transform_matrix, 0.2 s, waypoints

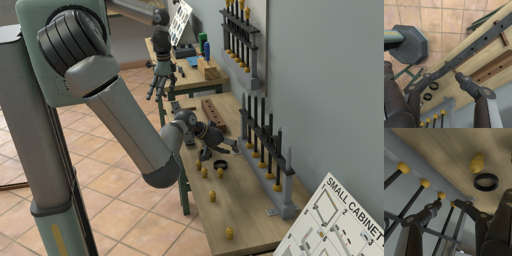R 487 100 889, 68 15 -72, -60 67 -44, 24, tips 0 -22 145, 23 103 129, 0 20 146, -23 103 129. L 320 465 1001, 0 1 -100, 71 71 0, 27, tips 0 24 145, 23 -102 129, 0 -22 147, -23 -102 129. Base. Camera 178 -1009 1618, 14 87 -48, 98 -20 -8
right matrix: -0.414 -0.604 0.681 0.487 -0.732 0.666 0.145 0.100 -0.542 -0.438 -0.717 0.889; gripper: 0.024; thumb: 0.000 -0.022 0.145; index: 0.023 0.103 0.129; middle: 0.000 0.020 0.146; ring: -0.023 0.103 0.129
left matrix: -0.706 0.708 0.000 0.320 0.708 0.706 0.006 0.465 0.004 0.004 -1.000 1.001; gripper: 0.027; thumb: 0.000 0.024 0.145; index: 0.023 -0.102 0.129; middle: 0.000 -0.022 0.147; ring: -0.023 -0.102 0.129
base: 0.000 0.000 0.000

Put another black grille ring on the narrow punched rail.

right matrix: -0.592 -0.586 0.554 0.480 -0.615 0.772 0.160 0.118 -0.522 -0.245 -0.817 0.865; middle: 0.000 0.019 0.146
left matrix: -0.706 0.708 0.001 0.320 0.708 0.706 0.005 0.465 0.003 0.004 -1.000 1.001; index: 0.023 -0.103 0.129; middle: 0.000 -0.021 0.147
